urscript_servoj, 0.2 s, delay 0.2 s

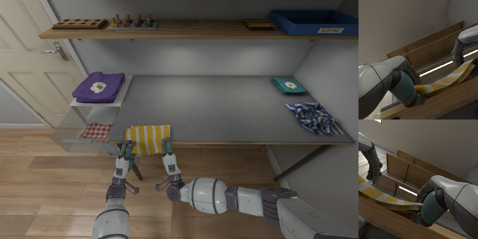R joints 45 21 -91 81 -100 -87 126, 587 75 806, 98 19 -4, 4 1 100, 32, tips 22 28 153, 30 79 154, 6 81 154. L joints 3 -1 15 86 156 -59 -148, 572 256 799, 98 -22 -4, -4 0 -100, 37, tips 21 -25 153, 30 -84 155, 6 -82 155. Torso joints 521. Base. Head 0 49. Camera 163 0 1492, 66 0 -75, 0 -100 0
servoj([0.7890, 0.3714, -1.5929, 1.4162, -1.7451, -1.5153, 2.1989]) # right
rq_move(187) # right
set_thumb([0.022, 0.028, 0.153]) # right
set_index([0.030, 0.079, 0.154]) # right
set_middle([0.006, 0.081, 0.154]) # right
servoj([0.0579, -0.0151, 0.2605, 1.4973, 2.7279, -1.0249, -2.5844]) # left
rq_move(175) # left
set_thumb([0.021, -0.025, 0.153]) # left
set_index([0.030, -0.084, 0.155]) # left
set_middle([0.006, -0.082, 0.155]) # left
set_torso([0.521])
set_base([0.000, 0.000, 0.0000])
set_head([-0.0007, 0.8496])

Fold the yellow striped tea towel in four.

servoj([0.7859, 0.3765, -1.5935, 1.4300, -1.7447, -1.5134, 2.1907]) # right
rq_move(196) # right
set_thumb([0.022, 0.031, 0.153]) # right
set_index([0.030, 0.080, 0.155]) # right
set_middle([0.006, 0.080, 0.154]) # right
servoj([0.0404, -0.0026, 0.2453, 1.5184, 2.7477, -1.0058, -2.5927]) # left
rq_move(211) # left
set_thumb([0.022, -0.034, 0.152]) # left
set_index([0.030, -0.077, 0.154]) # left
set_middle([0.006, -0.078, 0.154]) # left
set_base([0.000, 0.000, -0.0001])
set_head([-0.0002, 0.8479])
